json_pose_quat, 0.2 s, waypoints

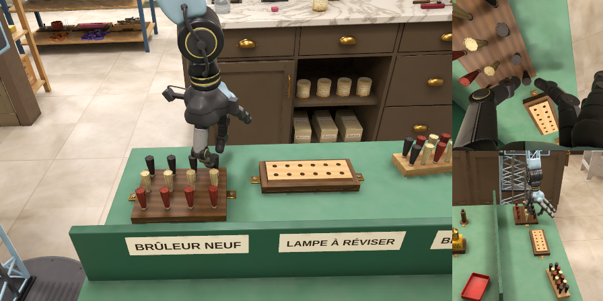R 663 81 84, 4 8 -100, 36 93 8, 27, tips 0 -27 176, 30 124 157, 0 24 178, -30 124 157. Base. Camera 746 -587 574, -7 81 -59, 100 6 -4
{"arm": {"position": [0.663, 0.081, 0.084], "rotation": [0.010, 0.185, 0.982, 0.041], "gripper": 0.027, "thumb": [0.000, -0.027, 0.176], "index": [0.030, 0.124, 0.157], "middle": [0.000, 0.024, 0.178], "ring": [-0.030, 0.124, 0.157]}, "base": [0.000, 0.000, 0.000]}

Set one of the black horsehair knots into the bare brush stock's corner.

{"arm": {"position": [0.663, 0.081, 0.075], "rotation": [0.012, 0.184, 0.982, 0.040], "thumb": [0.000, -0.027, 0.175], "index": [0.030, 0.125, 0.157], "ring": [-0.030, 0.125, 0.157]}, "base": [0.001, 0.000, 0.000]}
